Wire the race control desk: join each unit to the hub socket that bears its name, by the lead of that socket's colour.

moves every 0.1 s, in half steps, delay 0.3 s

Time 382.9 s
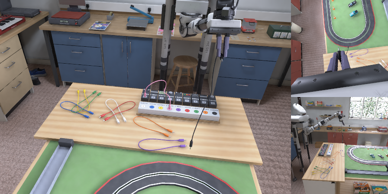C536 R573595441498587450400500504011e600590544

hold
R500500500
hold
hold
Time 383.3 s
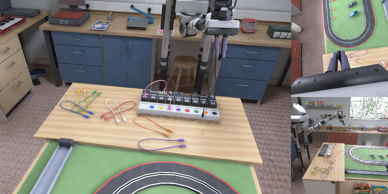C536 R572595441498587450400500504011e600590544

hold
hold
hold
hold
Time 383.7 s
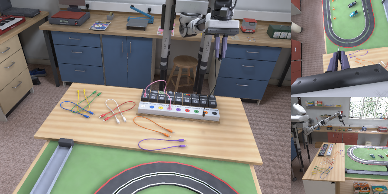C536 R572595441498587450400500504011e600590544

hold
hold
hold
hold
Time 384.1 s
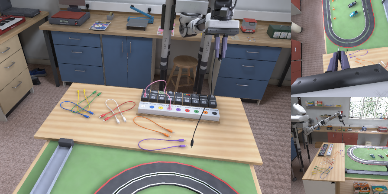C536 R572595441498587450400500504011e600590544

hold
hold
hold
hold
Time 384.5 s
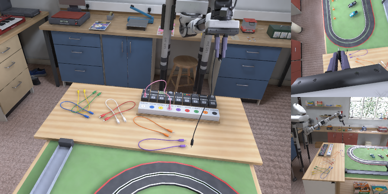C536 R572595441498587450400500504011e600590544

hold
hold
hold
hold
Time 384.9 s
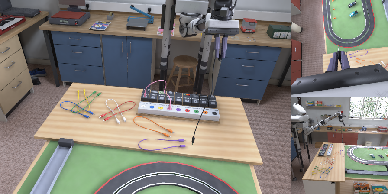C536 R572595441498587450400500504011e600590544

hold
R502524501500496500500
R502554504500490500500
R510596514503482499500
